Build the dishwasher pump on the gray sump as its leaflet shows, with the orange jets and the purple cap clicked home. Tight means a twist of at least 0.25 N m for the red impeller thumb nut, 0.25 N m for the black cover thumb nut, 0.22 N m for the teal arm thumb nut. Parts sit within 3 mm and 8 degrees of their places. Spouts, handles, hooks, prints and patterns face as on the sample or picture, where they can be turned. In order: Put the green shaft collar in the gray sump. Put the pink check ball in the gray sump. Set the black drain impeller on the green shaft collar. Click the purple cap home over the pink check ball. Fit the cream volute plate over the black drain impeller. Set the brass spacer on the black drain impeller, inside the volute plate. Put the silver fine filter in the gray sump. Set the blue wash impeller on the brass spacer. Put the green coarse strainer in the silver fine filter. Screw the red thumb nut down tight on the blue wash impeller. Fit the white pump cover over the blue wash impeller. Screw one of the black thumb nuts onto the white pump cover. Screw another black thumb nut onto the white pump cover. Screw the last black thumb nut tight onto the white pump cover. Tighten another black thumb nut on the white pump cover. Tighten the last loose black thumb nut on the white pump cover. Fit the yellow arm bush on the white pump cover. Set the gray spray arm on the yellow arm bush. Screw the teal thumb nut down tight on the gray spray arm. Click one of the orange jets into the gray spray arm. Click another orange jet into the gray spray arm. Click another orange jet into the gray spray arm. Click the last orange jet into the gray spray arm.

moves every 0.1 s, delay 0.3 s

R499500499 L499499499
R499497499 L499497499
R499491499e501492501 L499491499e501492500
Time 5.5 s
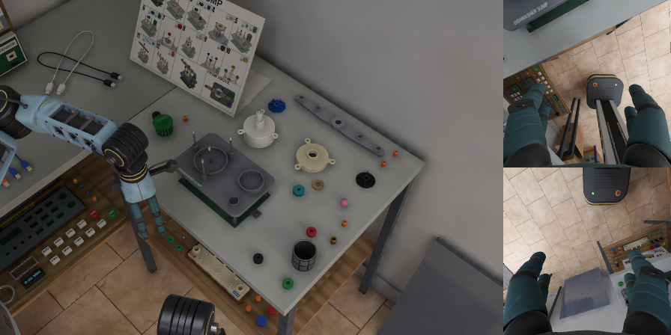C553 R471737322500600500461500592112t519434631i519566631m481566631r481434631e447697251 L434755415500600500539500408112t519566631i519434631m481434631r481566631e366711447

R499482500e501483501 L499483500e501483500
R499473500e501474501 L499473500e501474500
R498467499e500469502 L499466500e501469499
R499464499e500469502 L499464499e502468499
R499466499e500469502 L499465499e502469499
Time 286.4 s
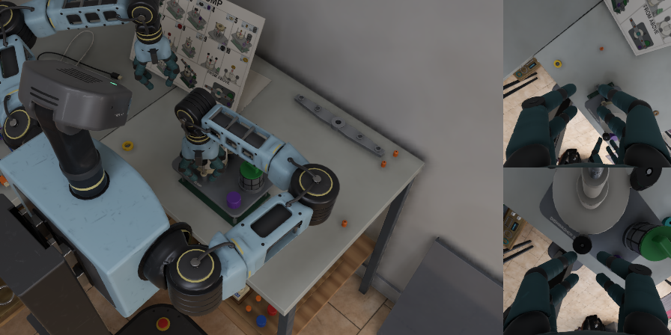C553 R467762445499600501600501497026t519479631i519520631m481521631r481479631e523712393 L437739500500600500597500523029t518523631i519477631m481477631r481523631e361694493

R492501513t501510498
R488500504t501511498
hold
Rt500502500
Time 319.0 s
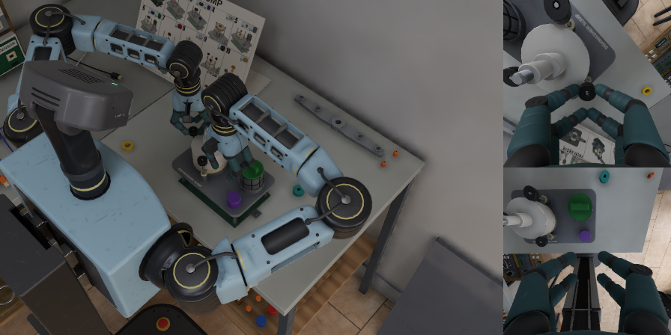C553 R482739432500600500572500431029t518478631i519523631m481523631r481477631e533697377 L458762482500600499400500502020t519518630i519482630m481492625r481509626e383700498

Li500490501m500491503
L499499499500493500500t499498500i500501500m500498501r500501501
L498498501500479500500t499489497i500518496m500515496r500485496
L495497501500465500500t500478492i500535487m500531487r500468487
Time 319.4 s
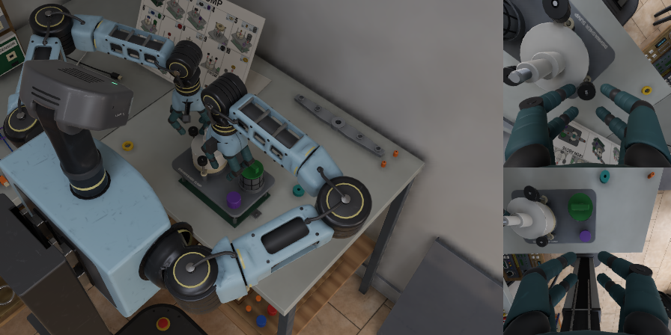C553 R482739432500600500572500431029t518478631i519523631m481523631r481477631e533697377 L457762482500600500400500502036t519527631i519474630m481476629r481524630e383700498

L493497500501456500500t500472487i500541477m500540478r500461477
L492498498501452500500t500505502i500494502m500489504r500511504
L492498496500451500500t500507503i500491503m500481507r500519507
L493498495500450500500t501507503i500490503m500482507e497495499
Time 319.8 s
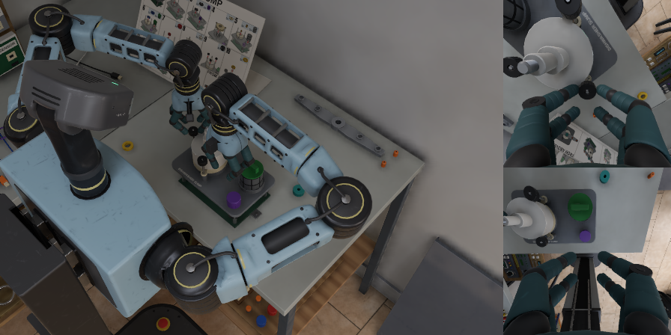C553 R482739432500600500572500431029t518478631i519523631m481523631r481477631e533697377 L457762482500600499402500480018t519518629i519484629m481493624r481506624e382700498

L494499494500450500500
L495500493500450500500t500500501i500499500
L496501492500450500500t500498499m500499500
L497501492500457500500t500498499i500502499
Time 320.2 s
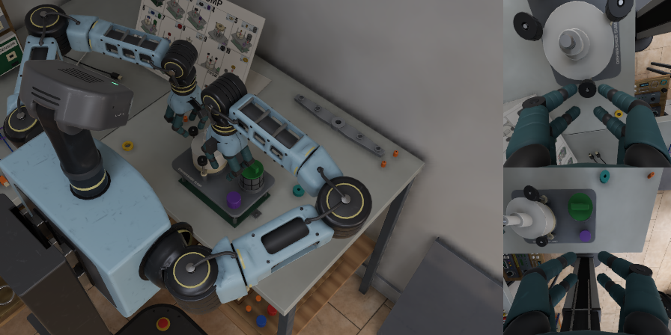C553 R482739432500600500572500431029t518478631i519523631m481523631r481477631e533697377 L455762481500600500426500432032t519524631i519476631m481478630r481521630e380699498

L498501494500472500500m500501500r500499501
L499500497500486500500r500499500
Li500501500r500499500
hold
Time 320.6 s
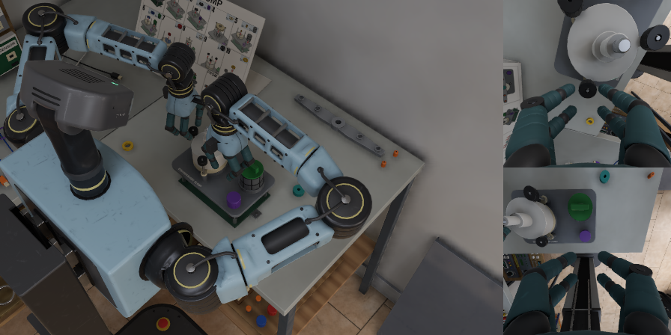C553 R482739432500600500572500431029t518478631i519523631m481523631r481477631e533697377 L453762479500600500469500405030t519523631i519476631m481477631r481524631e380699498

hold
hold
hold
hold
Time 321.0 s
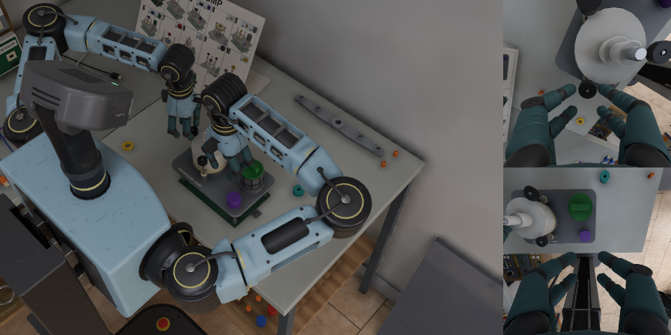C553 R482739432500600500572500431029t518478631i519523631m481523631r481477631e533697377 L453762479500600500477500403029t519523631i519477631m481477631r481523631e380699498

hold
hold
hold
hold
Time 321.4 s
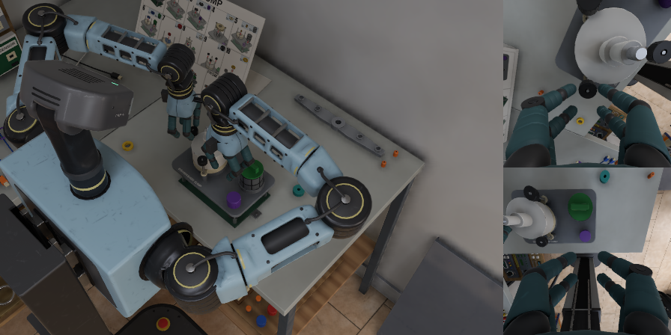C553 R482739432500600500572500431029t518478631i519523631m481523631r481477631e533697377 L453762479500600500477500403029t519523631i519477631m481477631r481523631e380699498

hold
hold
hold
hold
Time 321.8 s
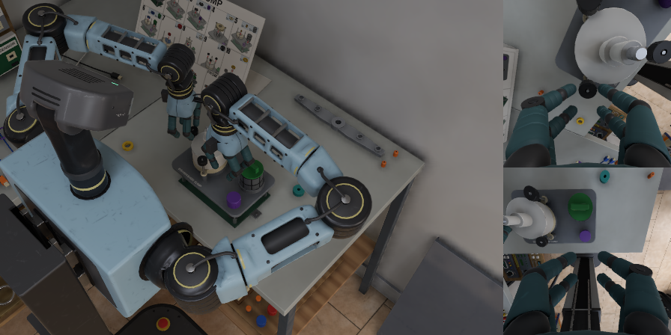C553 R482739432500600500572500431029t518478631i519523631m481523631r481477631e533697377 L453762479500600500476500403029t519523631i519477631m481477631r481523631e380699498

hold
hold
hold
hold
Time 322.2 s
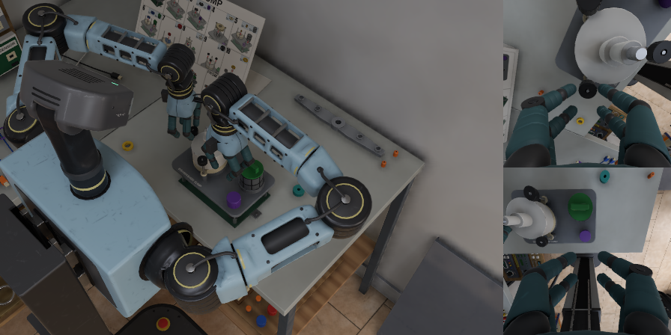C553 R482739432500600500572500431029t518478631i519523631m481523631r481477631e533697377 L453762479500600500476500403029t519523631i519477631m481477631r481523631e380699498

Lt500496500i500504500m500505500r500495500
L499499498t500494500i500506500m500506500r500494500
Lt500488497i500518494m500518494r500482494
Lt500478490i500533483m500533482r500467483
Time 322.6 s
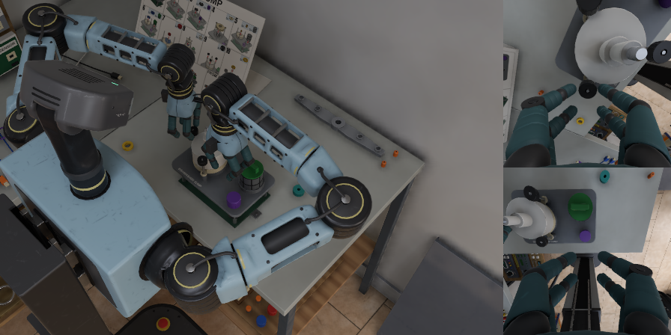C553 R482739432500600500572500431029t518478631i519523631m481523631r481477631e533697377 L453762479500600500476500403029t519523631i519477631m481477631r481523631e380699498

L499499499500501500500t500470482i500543469m500540470r500460470
L499499500500507500500t500472483i500542470m500529477r500471477
L500499501500514500500t499470483i500544468m500530477r500470477
L501499502500521500500t499471484
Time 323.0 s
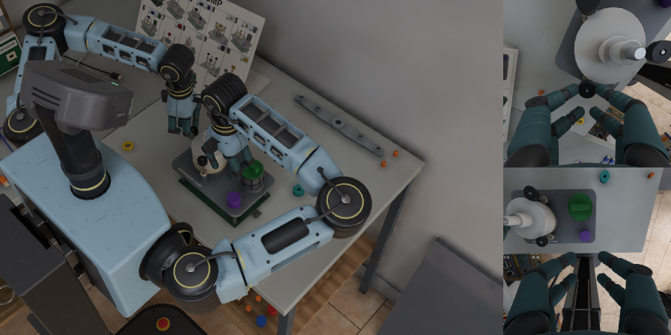C553 R482739433500600500572500431029t518478631i519523631m481523631r481477631e533697377 L453762479500600500476500403018t519517630i519483630m481495626r481505626e380699498

L501499503500524500500
L500499503500526500500
L500499503500526500500
L500499503500526500500
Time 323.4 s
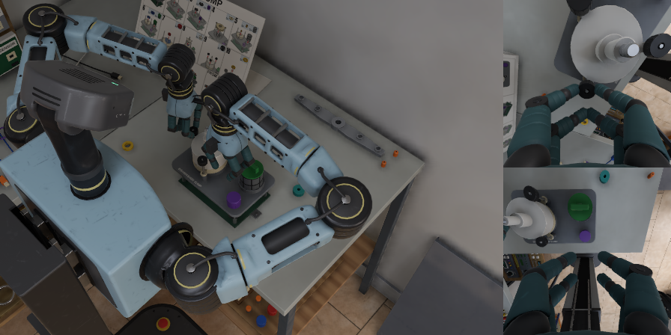C553 R482739432500600500572500431029t518478631i519523631m481523631r481477631e533697377 L454762479500600500463500407016t519516629i519483630m481495626r481505626e380699498

L500498503500526500500e502498500
L501499503500522500500
L501499501500517500500
L501499501500513500500
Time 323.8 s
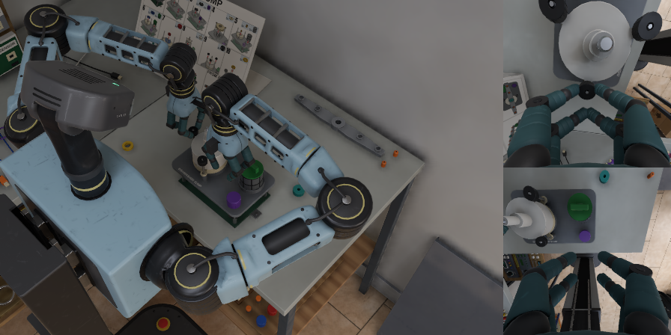C553 R482739432500600500572500431029t518478631i519523631m481523631r481477631e533697377 L454762481500600500439500421016t520516629i519483630m481496626r481505626e380700498

L500499500500511500500
L500499500500510500500
L500499500500509500500
L499499499500499500500
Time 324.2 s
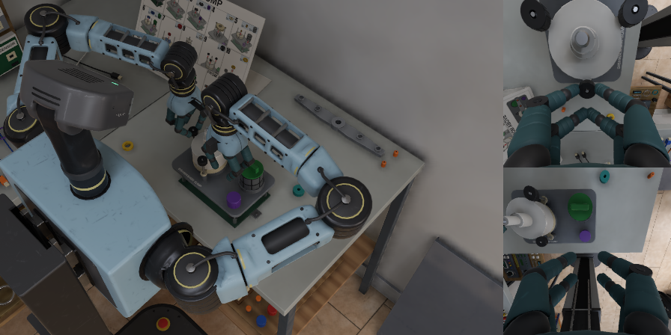C553 R482739432500600500572500431029t518478631i519523631m481523631r481477631e533697377 L455762481500600500426500433016t520516629i519483630m481496626r481505626e381699498

L499499499500497500500
hold
hold
hold
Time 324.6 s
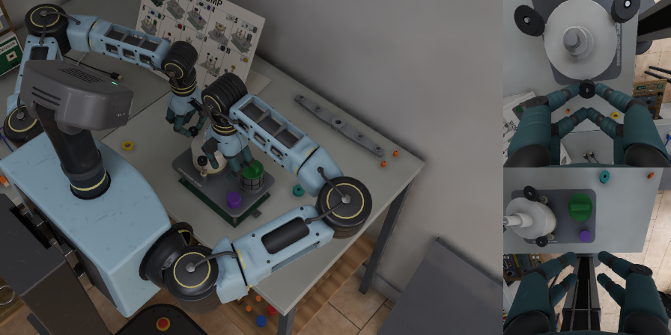C553 R482739432500600500572500431029t518478631i519523631m481523631r481477631e533697377 L455762481500600500423500436016t520516629i519483630m481496626r481505626e381699498

Lt499475487i501539474m500526481r500474481
Lt499489496i501518493m500512494r500488494
Lt500501500i500499500m500499500r500501500
Lt500503500i500497500m500497500r500503500
Lt500503500i500496500m500497500r500503500
hold
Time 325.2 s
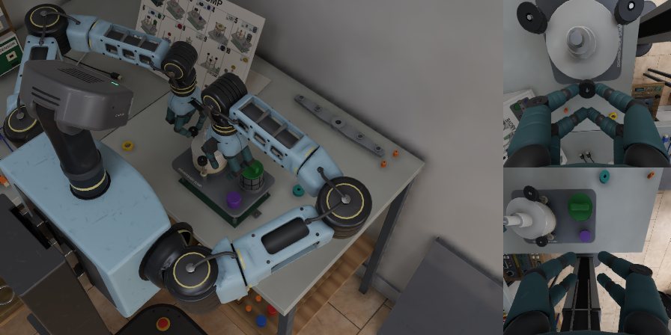C553 R482739432500600500572500431029t518478631i519523631m481523631r481477631e533697377 L455762481500600500424500435019t520517630i519482631m481494626r481506627e381699498

Lt500501500i500499500
Lm500494501r500506501
Lt499501501i500499500m500490503r500509503
L500498498t499502501m500489504r500511504
L500496498t499502501m500491503r500509503
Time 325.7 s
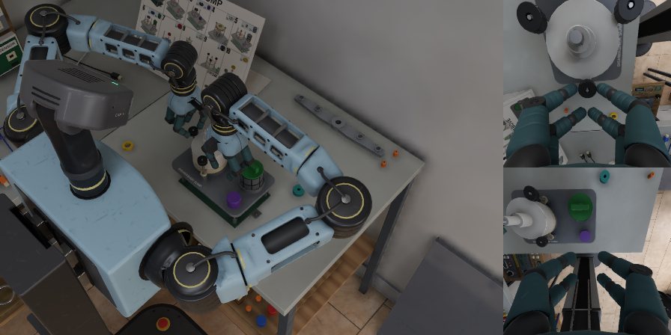C553 R482739433500600500572500431029t518478631i519523631m481523631r481477631e533697377 L455762482500600500424500435025t520520630i519479631m481491626r481509627e381699498

L500495498i500499500m500494502
Lt499501500r500504501
hold
hold
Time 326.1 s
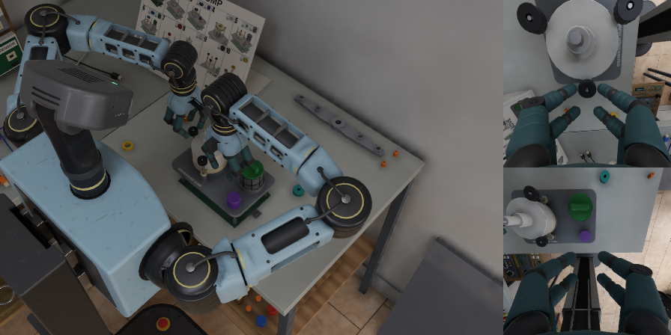C553 R482739432500600500572500431029t518478631i519523631m481523631r481477631e533697377 L455762481500600500424500435027t519522631i519478631m481481630r481519630e381699498

Lm500499500
hold
R502497497 L500495499
R507492492 L500486499500498500500
R515490484 L502474499500492500500t500501500i500499500m500499500r500501500
R528493472 L505465498500479500500
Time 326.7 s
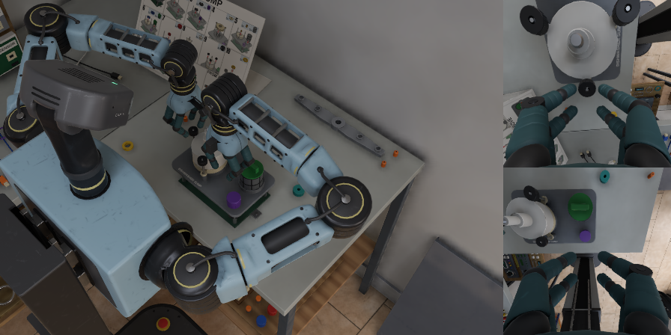C553 R482739432500600500572500431029t518478631i519523631m481523631r481477631e533697377 L455761481500600500424500435029t518523631i519478631m481478631r481523631e381699498

R537499463 L508461497500467500500m500499500r500501500
R543505458 L511461496500457500500e511481497
R541507460 L512465495500453500500
R534506467 L512472496500450500500
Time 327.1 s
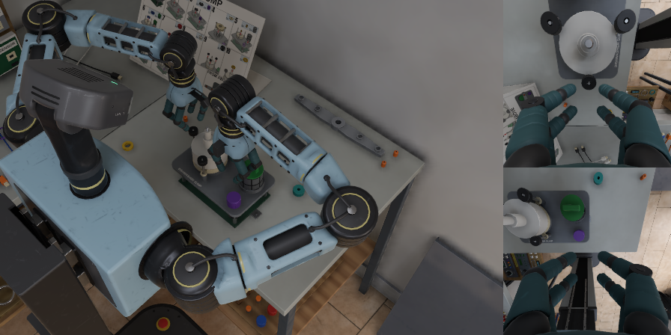C553 R489737426500600501572501431029t518478631i519523631m481523631r481477631e537698368 L456752482500600500436500423031t518524631i519477631m481477631r481523631e381696498

R523504477 L511480496500450500500
R512502487 L511488497500449500500
L510494497500449500500
L511497497500449500500e514490497
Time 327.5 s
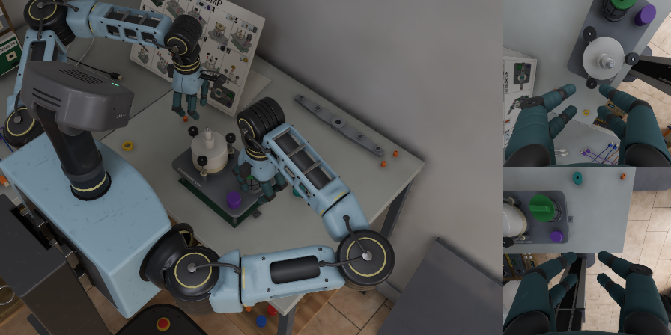C553 R501739415499600501572501431029t518478631i519523631m481523631r481477631e540701351 L460742480500600500484500401031t518524631i519477631m481477631r481524631e385691497

L511499497500449500500
L511499496500449500500
L511500496501450500500
L511499496501450500500
